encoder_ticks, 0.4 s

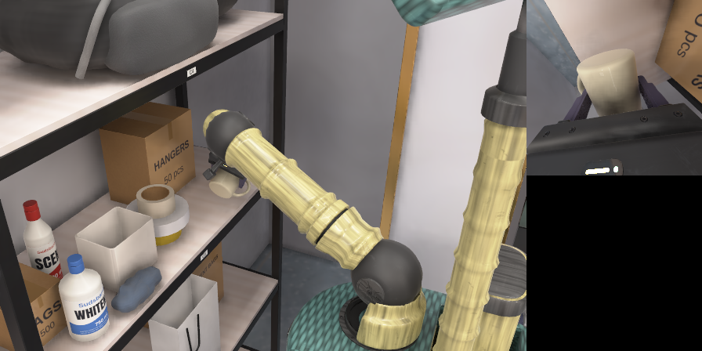R joints 14 66 -47 74 64 28 12, 616 -465 1155, 32 -46 -83, 94 7 33, 78. Torso joints 924. Camera -38 691 1887, 37 -79 -48, -91 -42 0
2204,2794,1517,2894,2778,2367,2189,78,924

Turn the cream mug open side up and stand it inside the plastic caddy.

2264,2712,1731,2997,2870,2074,1909,68,924
